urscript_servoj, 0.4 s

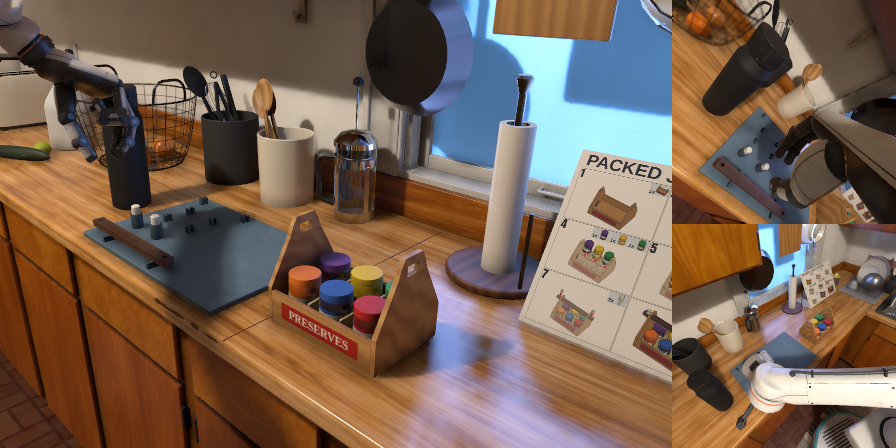R joints -60 14 89 -59 71 29, 472 462 202, 10 -26 -96, 93 36 0, 33, tips 21 39 177, 34 94 178, 9 93 178, -14 57 94, -30 56 85. Torso joints 503. Base. Camera 392 -695 495, 42 82 -38, 89 -45 2
servoj([-1.0407, 0.2475, 1.5569, -1.0252, 1.2323, 0.5003])
rq_move(194)
set_thumb([0.021, 0.039, 0.177])
set_index([0.034, 0.094, 0.178])
set_middle([0.009, 0.093, 0.178])
set_ring([-0.014, 0.057, 0.094])
set_little([-0.030, 0.056, 0.085])
set_torso([0.503])
set_base([0.000, 0.000, 0.0000])

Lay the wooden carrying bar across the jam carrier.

servoj([-1.1080, 0.3729, 1.5831, -1.0566, 1.1449, 0.7233])
rq_move(193)
set_thumb([0.022, 0.038, 0.176])
set_index([0.033, 0.094, 0.178])
set_middle([0.009, 0.094, 0.178])
set_little([-0.030, 0.055, 0.085])
set_base([0.000, 0.000, 0.0001])
